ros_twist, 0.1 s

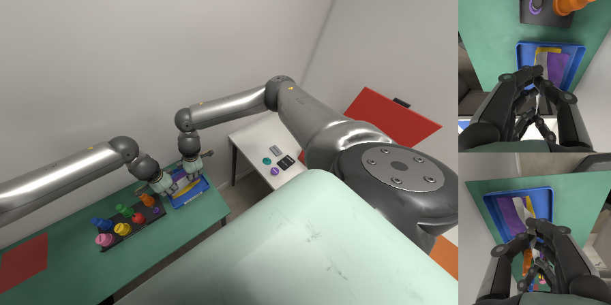R 493 -96 150, 8 11 -99, -100 -1 -8, 0, tips 0 -8 145, 23 -5 144, 0 7 149, -23 0 145. L 488 13 146, 7 -11 -99, 100 3 7, 0, tips 0 8 146, 23 5 145, 0 -9 149, -23 2 145. Base. Camera 116 -41 809, 48 -32 -82, -55 -83 0

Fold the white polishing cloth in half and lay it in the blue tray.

right_twist: {linear: {x: -0.038, y: -0.003, z: -0.032}, angular: {x: -0.01, y: 0.05, z: 0.03}}
right_gripper: {position: 0.000}
right_thumb: {thumb_x: 0.000, thumb_y: 0.000, thumb_z: 0.000}
right_index: {index_x: 0.000, index_y: 0.000, index_z: 0.000}
right_middle: {middle_x: 0.000, middle_y: 0.000, middle_z: 0.000}
right_ring: {ring_x: 0.000, ring_y: 0.000, ring_z: 0.000}
left_twist: {linear: {x: -0.042, y: 0.000, z: -0.036}, angular: {x: -0.01, y: 0.05, z: 0.01}}
left_gripper: {position: 0.000}
left_thumb: {thumb_x: 0.000, thumb_y: 0.000, thumb_z: 0.000}
left_index: {index_x: 0.000, index_y: 0.000, index_z: 0.000}
left_middle: {middle_x: 0.000, middle_y: 0.000, middle_z: 0.000}
left_ring: {ring_x: 0.000, ring_y: 0.000, ring_z: 0.000}
cmd_vel: {linear: {x: 0.000, y: 0.000}, angular: {z: 0.00}}
